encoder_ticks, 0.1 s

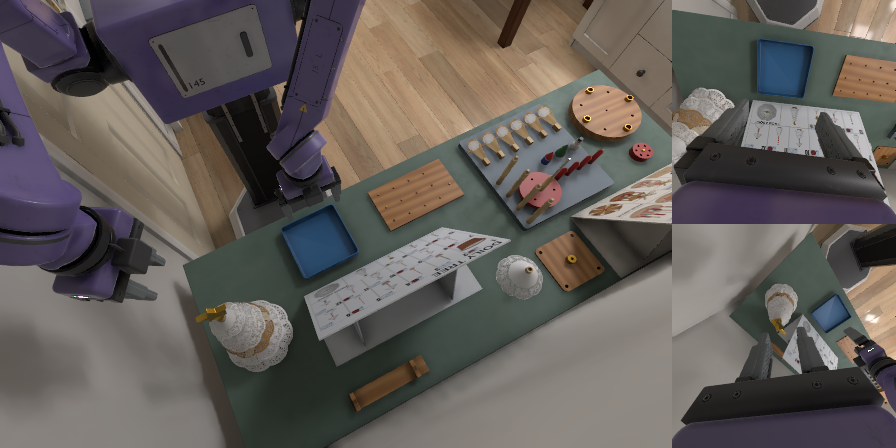R joints 157 -2 6 76 29 -97 -28, 542 -194 500, 0 -1 -100, -90 44 0, 36. L joints 145 6 35 114 -20 -52 67, 419 65 276, 0 0 -100, 0 100 0, 94. Torso joints 816. Camera 768 14 973, -38 10 -92, 39 92 -6
3834,2020,2117,2917,2378,946,1733,36,3702,2112,2447,3341,1816,1457,2811,94,816

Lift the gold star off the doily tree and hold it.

3768,2030,2152,2853,2350,947,1632,36,3701,2112,2447,3340,1817,1456,2811,94,815
